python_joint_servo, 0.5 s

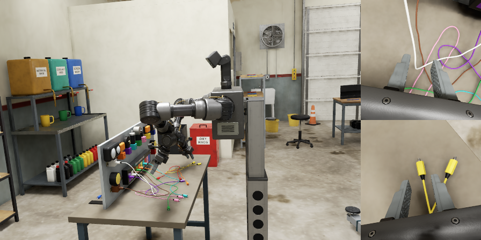R joints 82 32 -137 102 -78 -13 101, 350 -451 866, -26 -55 -80, -91 43 0, 33. L joints 95 23 -125 128 -68 -45 13, 479 198 983, 50 0 -87, 0 -100 0, 33. Torso joints 855. Base. Camera 23 1906 1584, 16 -97 -17, -99 -15 -5
right.servo_j([1.427, 0.563, -2.395, 1.783, -1.365, -0.224, 1.755])
right.gripper.move(0.033)
left.servo_j([1.666, 0.401, -2.175, 2.241, -1.181, -0.779, 0.233])
left.gripper.move(0.033)
torso.move(0.855)
base.move(0.000, 0.000, 0.000)

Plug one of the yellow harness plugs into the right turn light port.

right.servo_j([1.375, 0.587, -2.414, 1.726, -1.311, -0.275, 1.690])
right.gripper.move(0.026)
left.servo_j([1.667, 0.400, -2.175, 2.242, -1.182, -0.778, 0.235])
